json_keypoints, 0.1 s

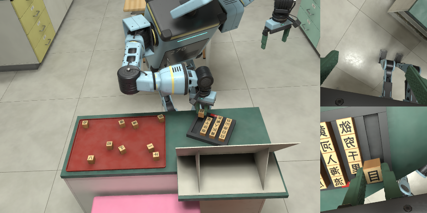R 494 -117 92, -1 -1 -100, -71 -70 2, 25. L 413 312 282, 0 0 -100, 0 -100 0, 110. Base. Camera 1286 -592 1056, -67 23 -71, 40 91 -8
{"right": {"points": [495.3, -115.9, 211.8, 509.9, -101.5, 91.4, 478.0, -133.3, 92.2]}, "left": {"points": [413.2, 311.7, 401.7, 413.4, 246.8, 281.6, 413.2, 376.8, 281.7]}, "base": [0.0, 0.0, 0.000]}

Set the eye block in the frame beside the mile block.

{"right": {"points": [495.8, -75.8, 206.2, 503.0, -70.1, 86.1, 488.1, -83.5, 86.2]}, "left": {"points": [413.2, 311.8, 401.5, 413.4, 246.8, 281.5, 413.2, 376.8, 281.6]}, "base": [0.0, -0.2, 0.000]}
